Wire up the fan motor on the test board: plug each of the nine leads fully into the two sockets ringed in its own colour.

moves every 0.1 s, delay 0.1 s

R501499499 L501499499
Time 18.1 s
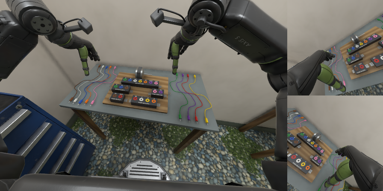C549 R526553344500600500503500600096t515488623i521606624m504606625r487607622l472604602e593534299 L438559348500600499496499400096t515512623i521394624m504394625r487393622l472396602e380546287 E503549

Lm500502500
Li498500500m500519499r500511501l500502501
Li496500500m500544485r500542494l502524507
Li495500500m501555462r502563467l506554496
Lm502541456r503551448l507561468
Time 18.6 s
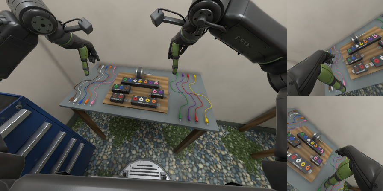C549 R526553344500600500503500600096t515488623i521606624m504606625r487607622l472604602e593534299 L438559348500600499496499400086t515512623i518395624m504428617r487423620l473411608e380546287 E503549

Li498500500m502518469l505539455
Lm501504487l501511465
Lm500501494l500499484
Lm500500495r500499495l500499494
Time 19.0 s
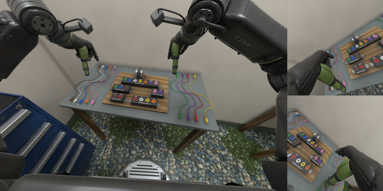C549 R526553344500600500503500600096t515488623i521606624m504606625r487607622l472604602e593534299 L438559348500600499496499400072t515512623i516395624m506456578r490460571l478462564e380546287 E503549

Rm500498500 Ll501500497
Ri498500500m500481499r500489501l500498501
Ri496500500m500456485r500458494l502476507
Ri495500500m502445462r502437467l506446496
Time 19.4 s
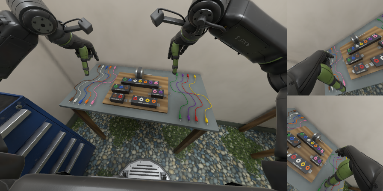C549 R526553344500600500503500600096t515488623i520606624m504594625r487600622l472602603e593534299 L438559348500600499496499400072t515512623i515395624m506456574r490460567l479461560e380546287 E503549

Rm502459456r503449447l507439468
Ri498500500m502482469r502476457l505461455
Rl501488464
Rm500499494l500500486
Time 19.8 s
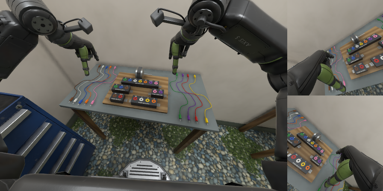C549 R526553344500600500503500600071t515488623i516604624m506544580r490539572l479537570e593534299 L438559348500600499496499400072t515512623i515395624m506456574r490460566l479461560e380546287 E503549

Rm500500495r500500498l501500496
Rr501500498l501500498 E497507
Rr501500498 E492521
Rr500500498 E488532
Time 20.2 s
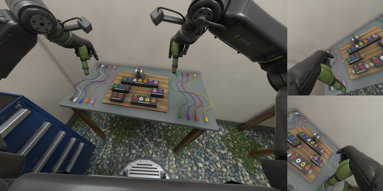C550 R525553345500600500503500600072t515488623i516605624m506544574r490539569l479538562e593534299 L437558348500600499496499400072t515512623i515395624m506456574r490460566l479461560e380545287 E502550

Rl500501499 E490528
hold
Rr500501499
Rl500500499
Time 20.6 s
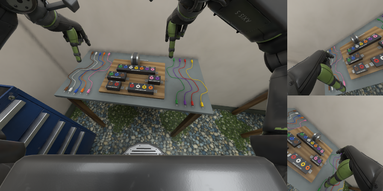C556 R521551348500600500499500600072t515488623i516605624m506544574r490539568l479539560e590532305 L432557347500600499500499400072t515512623i515395624m506456574r490460566l479461560e378543284 E500556

Rr500501499
Rr500501499
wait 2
R501495499e500496500 L501495499e500496500
R501488499e500489500 L501487499e500489500
R501479498e499482500 L501479499e501482501
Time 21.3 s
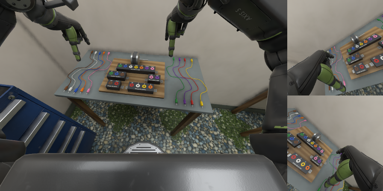C556 R520550348500600500499500600072t515488623i516605624m506544574r490540566l479539560e590533305 L432556347500600499500499400072t515512623i515395624m506456574r490460566l479461560e378544284 E500556

R500475498e498479500 L501475498e502480502
R500479499e499482501 L501479498e501483501
R501481499e500482501 L500480499e500482501
R501482499e501481500 L500481499e499480499
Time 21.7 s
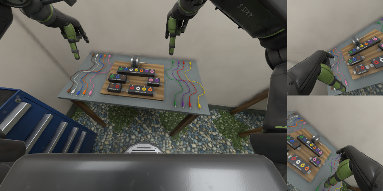C556 R520549348500600500499500600072t515488623i516605624m506544574r490540566l479539560e590532305 L432555347500600499500499400072t515512623i515394624m506456574r490460566l479461560e378544284 E500556

R501487499e502485500 L501487499e499484498
hold
hold
hold
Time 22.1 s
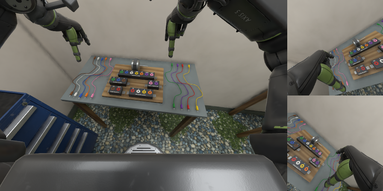C556 R520551348500600500499500600072t515488623i516605624m506544574r490540566l479539560e590532305 L432557347500600499500499400072t515512623i515394624m506456574r490460566l479461560e378543283 E500556

hold
hold
B502502499
B509507496
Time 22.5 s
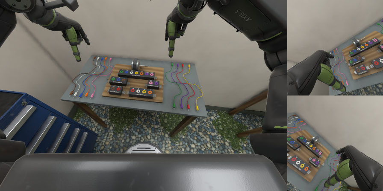C556 R520551348500600500499500600072t515488623i516605624m506544574r490540566l479539560e590532305 L432557347500600499500499400072t515512623i515394624m506456574r490460566l479461560e378543283 E500556

B520514492
B530522488
B539529485
B546534483
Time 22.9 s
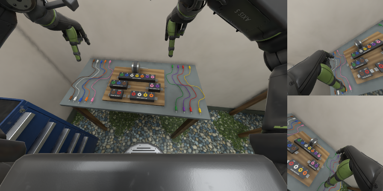C556 R520550348499600500499500600072t515488623i516605624m506544574r490540566l479539560e590532305 L432556348499600499500499400072t515512623i515394624m506456574r490460566l479461560e378544282 E500556

B549536482
B549536481
B547534481
B542530483
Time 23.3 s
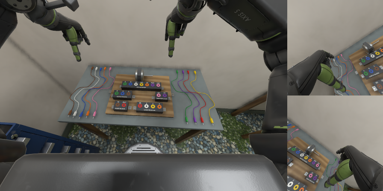C556 R521551348500600500499500600072t515488623i516605624m506544574r490540566l479539560e592532303 L432557347500600499500499400072t515512623i515394624m506456574r490460566l479461560e380544280 E500556

B535526486
R503498496 B527520490
B517512494
hold
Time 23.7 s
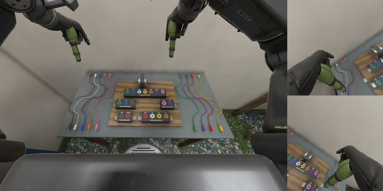C556 R521551347500600500499500600072t515488623i516605624m506544574r490540566l479539560e592532303 L433557346500600499500499400072t515512623i515394624m506456574r490460566l479461560e379543281 E500556

hold
hold
hold
hold
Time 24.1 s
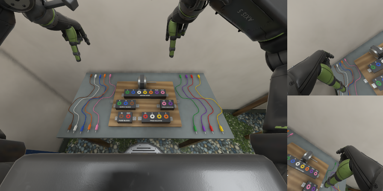C556 R521550347500600500499500600072t515488623i516605624m506544574r490540566l479539560e590532306 L433556346499600499500499400072t515512623i515394624m506456574r490460566l479461560e377543284 E500556

hold
hold
hold
hold
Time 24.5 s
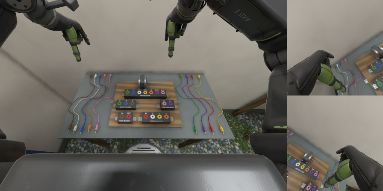C556 R520551347500600500499500600072t515488623i516605624m506544574r490540566l479539560e590532305 L432557347500600499500499400072t515512623i515394624m506456574r490460566l479461560e378543283 E500556

hold
R505502497 L501499499
R511507496e511500493
R520512493e522501486
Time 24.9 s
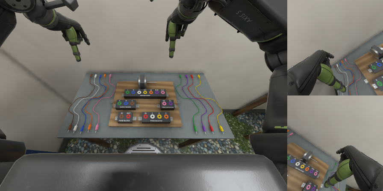C556 R522552347500600500499500600072t515488623i516605624m506544574r490540566l479539560e591533305 L432557347500600499500499400072t515512623i515394624m506456574r490460566l479461560e378543283 E500556

R528517490e529506481
R536522486
R541526485
R543528485
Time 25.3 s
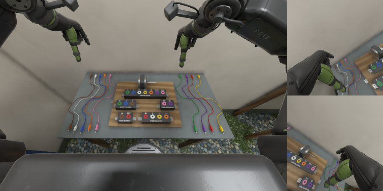C556 R535560343500600500499500600072t515488623i516605624m506544574r490540566l479539560e603535297 L432557347500600499500499400072t515512623i515394624m506456574r490460566l479461560e378544283 E500556

R543528484
R543527484
R543528484
R543528484499500500500
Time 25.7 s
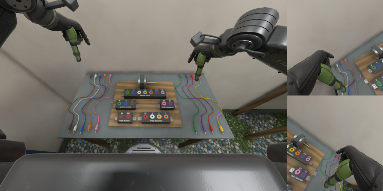C556 R554573337500600500499500600072t515488623i515605624m506544574r490540566l479539560e619544279 L432557347500600499500499400072t515512623i515394624m506456574r490460566l479461560e377544283 E500556

R541527485
R536523487
R530519489
R520513492
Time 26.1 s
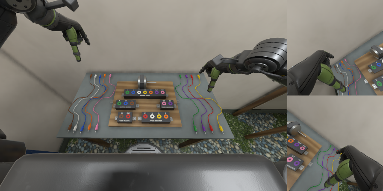C556 R571585331500600500499500600072t515488623i515605624m506544574r490540566l479539560e628548258 L432557347500600499500499400072t515512623i515394624m506456574r490460566l479461560e377544284 E500556

R512508495
R506503497
hold
hold
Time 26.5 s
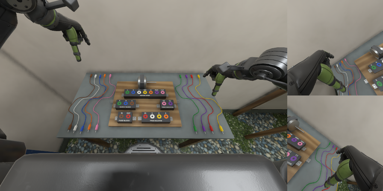C556 R576588330500600500499500600072t515488623i515605624m506544574r490540566l479539560e630548250 L432557347500600499500499400072t515512623i515394624m506456574r490460566l479461560e377544284 E500556

hold
hold
hold
R499498499
hold
R499498499
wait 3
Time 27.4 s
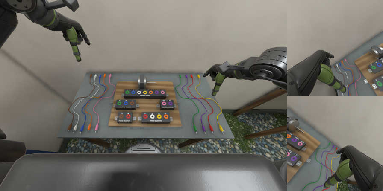C556 R576588330500600500499500600072t515488623i515605624m506544574r490540566l479539560e630548250 L432557347500600499500499400072t515512623i515394624m506456574r490460566l479461560e377544284 E500556

R499499498500500501500
R497500498499500502500
R495501497498501504500
R493502496497501506500
R491502494496502508500
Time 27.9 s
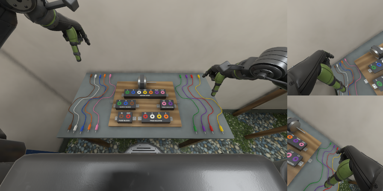C556 R574588329497600498499502600072t515488623i515605624m506544574r490540566l479539560e630548250 L432557347500600499500499400072t515512623i515394624m506456574r490460566l479461560e377544284 E500556

R489502493495502510500
R487502492494503512500
R484502491493504514500
R482501490491505516500
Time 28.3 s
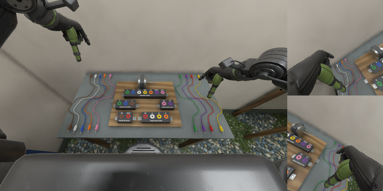C556 R569590326482598491502510600072t515488623i515605624m506544574r490540566l479539560e630548249 L432557347500600499500499400072t515512623i515394624m506456574r490460566l479461560e377544284 E500556

R481499490490505518500
R480496490489506520500
R478493490488508521500
R478491491487509522500
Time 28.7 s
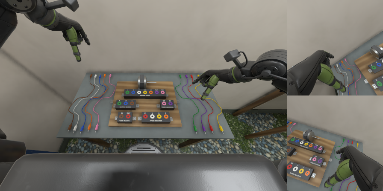C556 R560589322456587479505526596072t515488623i515605624m506544574r490540566l479539560e630548249 L432557347500600499500499400072t515512623i515394624m506456574r490460566l479461560e377544284 E500556

R478488493486510524500
R479484495484512525500
R480480497483513527500
R482477500482514528500
